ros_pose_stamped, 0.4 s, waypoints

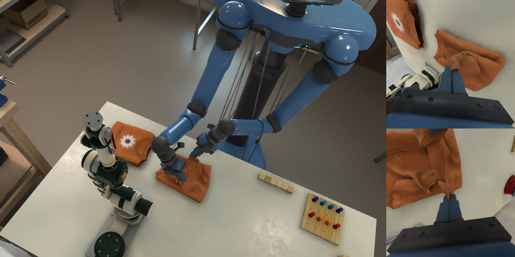R 604 -199 902, 9 52 -85, 0 85 52, 5. L 470 -190 901, 42 -44 -79, 0 87 -49, 6. Base. Camera 1089 -78 2103, -53 -12 -84, -36 93 9
right_pose: {position: {x: 0.6037, y: -0.1989, z: 0.9022}, orientation: {x: 0.014, y: 0.961, z: 0.272, w: 0.043}}
right_gripper: {position: 0.0047}
left_pose: {position: {x: 0.4699, y: -0.1898, z: 0.9007}, orientation: {x: -0.054, y: 0.945, z: -0.246, w: 0.209}}
left_gripper: {position: 0.0063}
base: {forward: 0.0000, left: 0.0000, turn_left: 0.000}

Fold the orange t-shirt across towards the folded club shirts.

right_pose: {position: {x: 0.6021, y: -0.2417, z: 0.8698}, orientation: {x: 0.006, y: 0.957, z: 0.290, w: 0.022}}
right_gripper: {position: 0.0040}
left_pose: {position: {x: 0.4687, y: -0.2321, z: 0.8668}, orientation: {x: -0.048, y: 0.950, z: -0.242, w: 0.189}}
left_gripper: {position: 0.0048}
base: {forward: 0.0000, left: -0.0001, turn_left: 0.000}
